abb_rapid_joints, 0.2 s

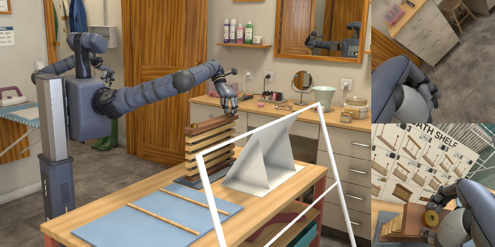R joints 126 54 -119 84 78 -113 119, 526 -473 258, 0 0 -100, -19 -98 0, 32, tips 15 23 124, 23 71 126, 7 70 125, -10 40 61, -22 40 55. L joints 70 97 -43 119 91 -77 23, 423 430 273, 3 0 -100, -100 3 -3, 0, tips 21 -44 80, 17 -47 124, 6 -44 74, -10 -40 66, -22 -39 60. Torso joints 675. Base. Camera -774 -1714 687, 62 74 -26, 77 -64 0
T_ROB_R: MoveAbsJ [126.0,54.4,-119.1,84.4,78.0,-113.5,118.8], vmax, fine, tool0;
T_ROB_R: g_MoveTo 32.4;
T_ROB_R: Set_thumb [14.8,23.2,123.8];
T_ROB_R: Set_index [23.4,70.8,125.8];
T_ROB_R: Set_middle [6.5,70.3,125.1];
T_ROB_R: Set_ring [-9.7,40.3,60.8];
T_ROB_R: Set_little [-21.8,40.3,54.7];
T_ROB_L: MoveAbsJ [70.5,97.1,-42.7,118.6,91.2,-77.3,22.9], vmax, fine, tool0;
T_ROB_L: g_MoveTo 0.0;
T_ROB_L: Set_thumb [20.9,-44.3,80.4];
T_ROB_L: Set_index [17.3,-47.3,124.4];
T_ROB_L: Set_middle [6.1,-43.8,74.3];
T_ROB_L: Set_ring [-10.3,-40.3,66.3];
T_ROB_L: Set_little [-22.2,-39.1,59.6];
Set_torso [675.4];
Set_base [0.0,0.0,0.0];

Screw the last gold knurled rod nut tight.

T_ROB_R: MoveAbsJ [128.0,59.4,-118.4,91.5,73.2,-107.7,106.6], vmax, fine, tool0;
T_ROB_R: g_MoveTo 33.1;
T_ROB_R: Set_thumb [14.3,23.3,123.8];
T_ROB_R: Set_index [23.4,70.9,125.8];
T_ROB_R: Set_middle [6.5,69.7,125.1];
T_ROB_R: Set_ring [-9.7,41.3,64.8];
T_ROB_R: Set_little [-21.8,40.3,57.8];
T_ROB_L: MoveAbsJ [70.5,97.2,-42.6,118.7,91.2,-77.3,23.0], vmax, fine, tool0;
T_ROB_L: Set_thumb [20.9,-43.8,80.3];
T_ROB_L: Set_index [16.5,-48.5,124.8];
T_ROB_L: Set_middle [6.3,-43.1,74.9];
T_ROB_L: Set_ring [-10.3,-40.4,66.2];
